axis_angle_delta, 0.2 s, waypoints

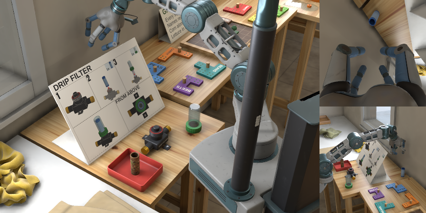R 757 202 237, 36 42 -83, -57 81 16, 63, tips 0 -41 158, 40 0 157, 0 41 157, -41 0 157. Base. Camera -688 839 1099, 67 -43 -61, -54 -84 0

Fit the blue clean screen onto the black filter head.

position: 1.4 -2.0 -4.7; rotation: -0.20 -0.32 0.93 15.5; thumb: 0.0 0.0 0.0; index: 0.0 0.0 0.0; middle: 0.0 0.1 0.0; ring: 0.0 0.0 0.0
base: 0.0 0.0 0.0
